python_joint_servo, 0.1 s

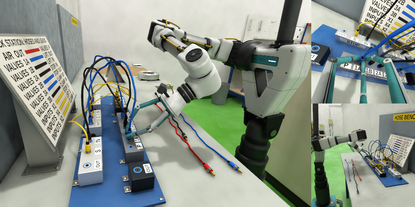R joints 108 12 -103 110 -131 93 23, 607 42 69, 76 -14 -63, -19 -98 -2, 7, tips 0 -17 198, 6 2 198, -4 4 197. Torso joints 276. Base. Camera 682 523 354, -29 -89 -35, -96 29 6
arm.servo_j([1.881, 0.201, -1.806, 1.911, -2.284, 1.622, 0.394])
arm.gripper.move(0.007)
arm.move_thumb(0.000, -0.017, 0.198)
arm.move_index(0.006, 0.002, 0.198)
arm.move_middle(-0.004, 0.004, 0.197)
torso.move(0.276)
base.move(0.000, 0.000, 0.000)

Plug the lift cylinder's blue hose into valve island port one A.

arm.servo_j([1.892, 0.231, -1.751, 1.848, -2.152, 1.581, 0.279])
arm.gripper.move(0.008)
arm.move_thumb(0.000, -0.018, 0.198)
arm.move_index(0.007, 0.002, 0.198)
arm.move_middle(-0.005, 0.004, 0.197)
